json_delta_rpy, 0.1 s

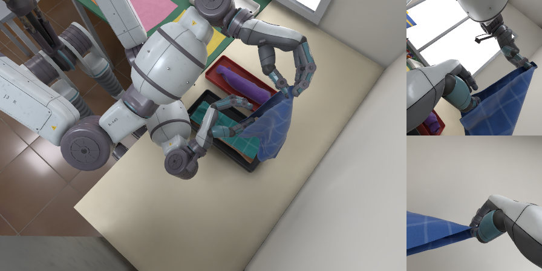R 741 198 497, 75 -54 -38, 65 69 31, 0, tips 20 53 151, 29 67 154, 6 67 153. L 671 183 294, 67 74 11, 72 -60 -35, 22, tips 22 -37 153, 30 -78 154, 6 -80 154. Base. Camera 784 -165 1047, -21 27 -94, 78 63 0

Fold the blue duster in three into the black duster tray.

{"left": {"position": {"x": -0.6, "y": -2.3, "z": -2.0}, "rotation": {"roll": -0.3, "pitch": -0.1, "yaw": -0.2}}}
